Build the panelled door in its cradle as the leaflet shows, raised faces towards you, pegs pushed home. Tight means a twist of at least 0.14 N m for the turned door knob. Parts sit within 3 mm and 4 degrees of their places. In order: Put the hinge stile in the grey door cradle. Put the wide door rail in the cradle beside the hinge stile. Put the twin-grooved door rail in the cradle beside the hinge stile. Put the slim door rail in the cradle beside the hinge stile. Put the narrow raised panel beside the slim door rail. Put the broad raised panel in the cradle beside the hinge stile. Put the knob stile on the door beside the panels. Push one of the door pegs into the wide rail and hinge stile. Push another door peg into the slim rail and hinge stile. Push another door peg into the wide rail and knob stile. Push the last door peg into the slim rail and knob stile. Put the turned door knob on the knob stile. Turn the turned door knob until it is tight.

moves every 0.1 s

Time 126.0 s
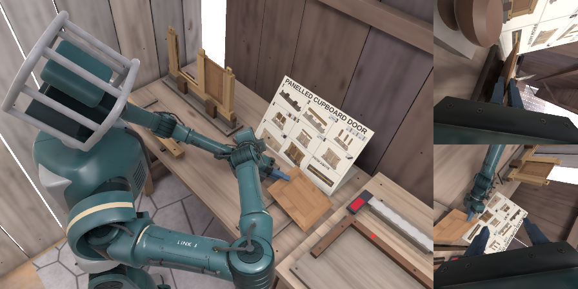C549 R533704431521558579465429561073e519661314 L571776443591526469524403492010e453733474

hold
hold
L500497500
L499492500501501501500
L495482501501503500500
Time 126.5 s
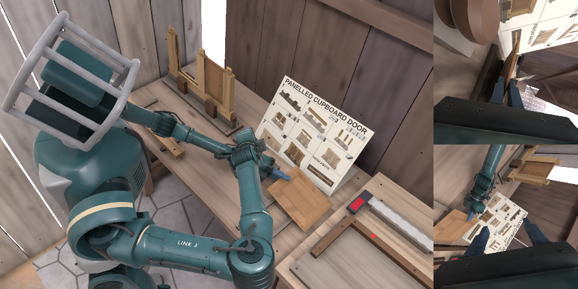C549 R533704431521558579465429561073e519661314 L571775443591527469526404492010e453732476

L490474503501504498500
L485470504501505497500
L482471503501506496500
L484477503501505496500
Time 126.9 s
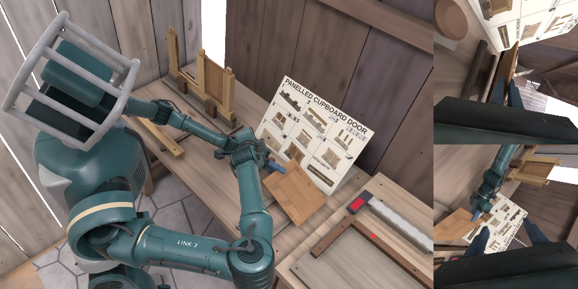C549 R533704431521558579465429561073e519661314 L565764444589526463523403487010e448727488

L487485502500504497500
L493493501
hold
L500499500
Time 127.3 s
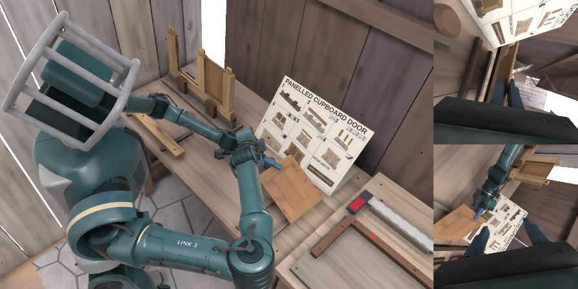C549 R533704431521558579465429561073e519661314 L561760445588524460520403486010e445726492

L500499500
hold
B500504497
B500510492
L500499501499501499500 B500517487
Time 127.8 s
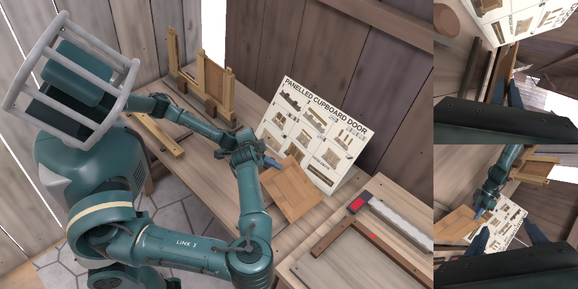C549 R533704431522557579466429561073e517661314 L561760444588524459520403486010e446726494

B500523482
B501529478
B501532475
B501534474
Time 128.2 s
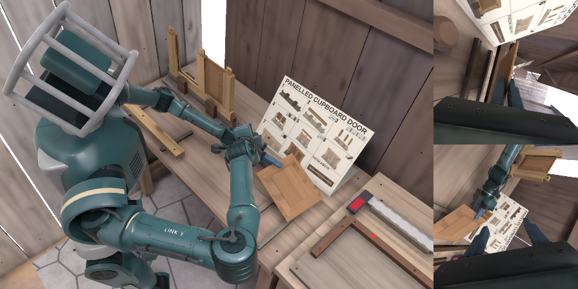C549 R532704435526557578469429563073e510661319 L562760446586523454519403485009e449725503

B500535473
B500534474
B501531476
B501526480
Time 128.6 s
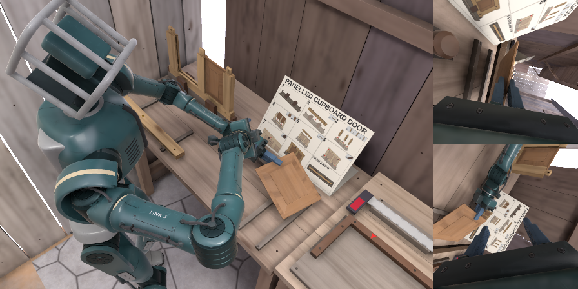C549 R531704440533558575474429566073e500661326 L562760449581523447517403484009e454725514

B500521484
B500514489
B500507494
hold
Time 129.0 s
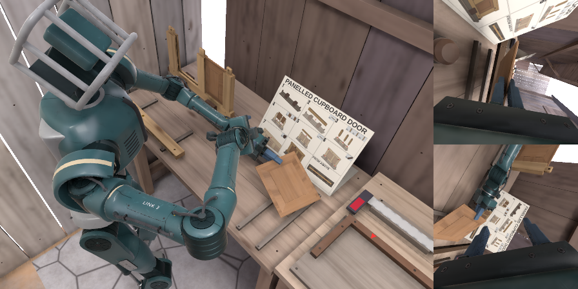C549 R531704443535558574477429567073e496661330 L562760451579523444516403483009e457725519

hold
hold
hold
hold
hold
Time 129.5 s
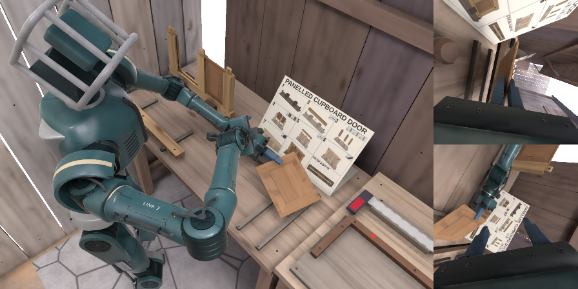C549 R531704442535558574477429567073e496661329 L562760450579523444517403483009e457725518

L493496502499501499500
L484491506499503497500
L470484512500506495500
L458477515500509494500
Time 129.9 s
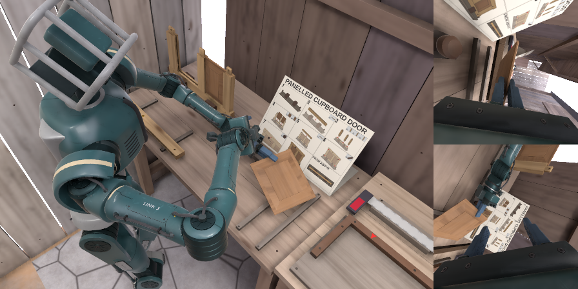C549 R531704442535558574477429567073e496661329 L555757453578521440513402482009e452725524

L451473518500510493500
L448472518499511492500
L446472519499511491500
L446471519499511491500
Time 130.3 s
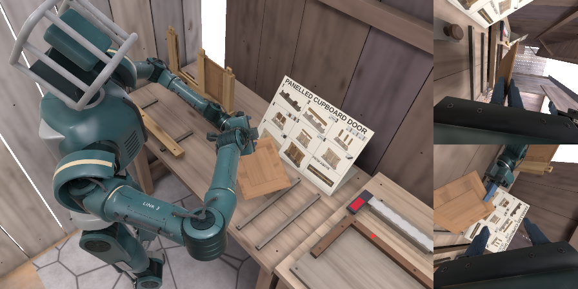C549 R531704442535558574477429566073e496661329 L533746461569513429500402481010e435718539

L446471519499511492500
L446472519499511492500
L446472520500511492500
L447472520500511492500
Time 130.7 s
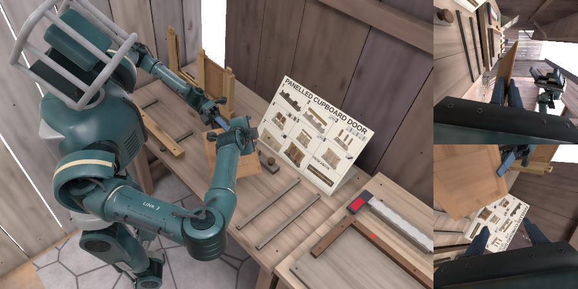C549 R531704442535558574477429566073e496661329 L513735468560507420487402482010e417705549

L450471523501511492500
L455471526503510492500
L462471531507510493500
L469470535510510494500e494419502
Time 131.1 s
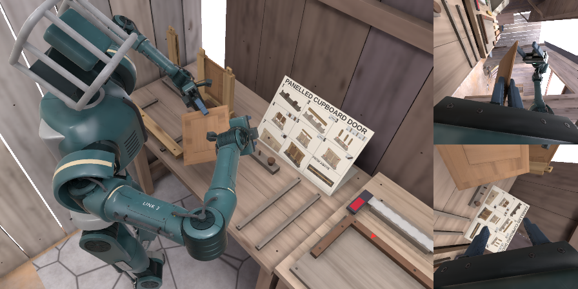C549 R531704442535558574477429567073e496661329 L491722480546507412473406479010e408679555

L476469541513509495500e493423493
L481468546515508495500e490431486
L485469549516508495500e491439482
L487468551518508494500e491449480
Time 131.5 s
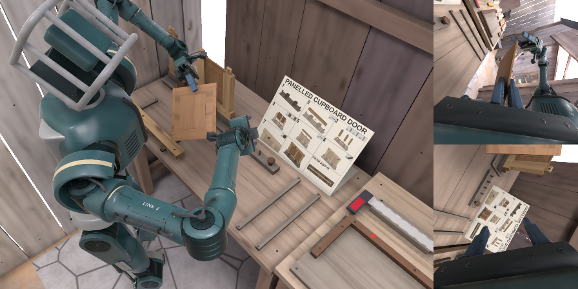C549 R531704442535558574477429567073e496661329 L482710498536524410463414463009e405648550

L488468552519508494500
L489468553519507495500
L489468553518507495500
L489468553518508495500e496479485
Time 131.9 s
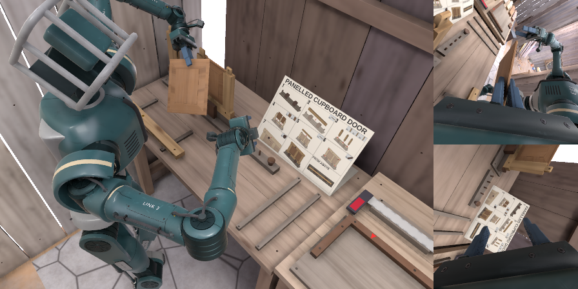C549 R531704442535558574477429567073e496661329 L477699517529543415454428448009e401634542

L489468554519508495500
L489468554519507495500
L489467555519507495500e502490493
L489467555520508495500e507491495
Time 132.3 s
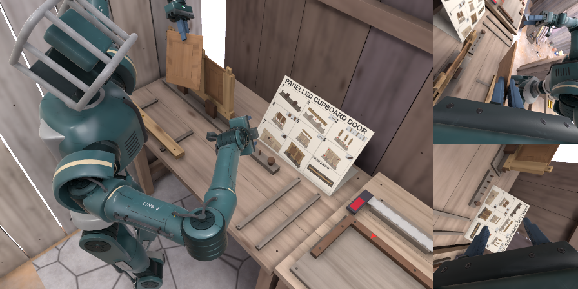C549 R531704442535558574477429567073e496661329 L472684542523566429441451436009e401628538

L490467555520508495500e509494497
L490467555519507495500e511498500
L489468553518507495500e514499501
L490470549517507495500
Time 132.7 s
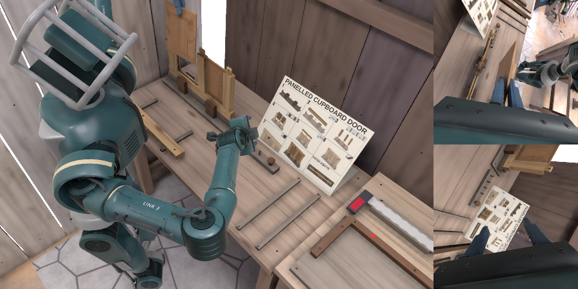C549 R531704442535558574477429567073e496661329 L468672562521581445432471432009e406626538

L493477537513505497500
L496485524509503498500
L498493512
hold
